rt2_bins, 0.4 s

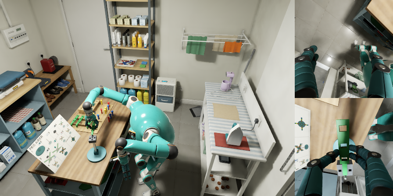R 467 -105 1070, -1 0 -100, -97 24 1, 20, tips 0 -18 145, 12 19 146, -12 19 146. L 321 420 1130, 0 0 -100, 0 -100 0, 126, tips 0 75 145, 12 -74 147, -12 -74 147. Base. Camera 418 1154 2201, -28 -77 -58, -94 35 -2

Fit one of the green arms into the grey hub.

0 128 128 120 130 127 130 245 128 128 128 128 129 129 128 128 128 128 128 128 128 128 128 0 128 128 128 128 128 128 128 128 128 128 128 128
